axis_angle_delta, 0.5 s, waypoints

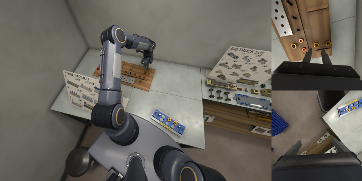R 331 -430 1158, 1 0 -100, 29 96 0, 110. L 580 308 870, 0 0 -100, 100 1 0, 33. Base. Head 35 61. Camera 26 37 1574, 39 27 -88, 57 -82 0

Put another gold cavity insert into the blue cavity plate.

right position: 0.0 0.0 0.0
left position: -0.2 0.1 -5.7
base: 0.0 0.0 0.0
head: -0.1 -0.1
